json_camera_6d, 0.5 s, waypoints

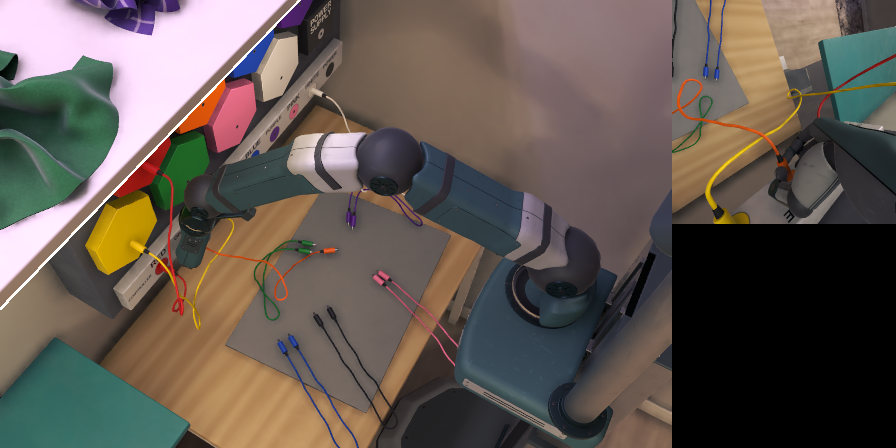R -284 36 1405, -17 -13 98, -36 93 7, 0, tips 18 35 106, 18 57 108, 7 44 65. Base. Camera 1493, 1 -55 -83
{"arm": {"position": [-0.284, 0.036, 1.405], "rotation": [0.919, 0.339, 0.202, -0.358, 0.931, 0.065], "gripper": 0.000, "thumb": [0.018, 0.035, 0.106], "index": [0.018, 0.057, 0.108], "middle": [0.007, 0.044, 0.065]}, "base": [0.000, 0.000, 0.000]}

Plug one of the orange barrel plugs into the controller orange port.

{"arm": {"position": [-0.295, 0.031, 1.406], "rotation": [0.926, 0.321, 0.200, -0.340, 0.938, 0.069], "gripper": 0.000, "thumb": [0.020, 0.054, 0.095], "index": [0.022, 0.040, 0.096], "middle": [0.007, 0.044, 0.064]}, "base": [0.000, 0.000, 0.000]}
